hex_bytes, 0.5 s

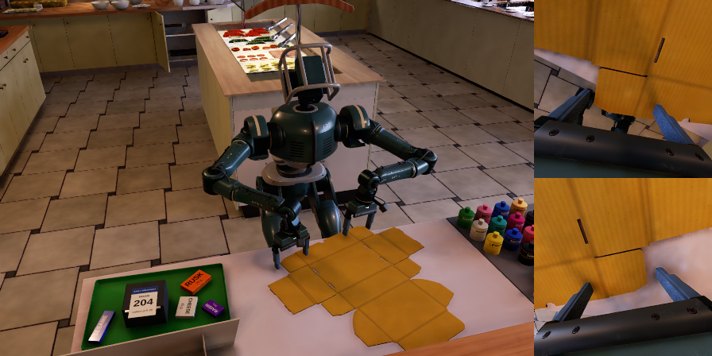R 68 1016 1194, 4 100 2, -84 4 -54, 110. L 324 1016 1360, -14 99 -8, -83 -16 -53, 110. Base. Camera 1790, -1 50 87, 100 2 0

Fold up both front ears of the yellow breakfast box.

7FD7417FF7D180C7F600080189681C800800800000800800800
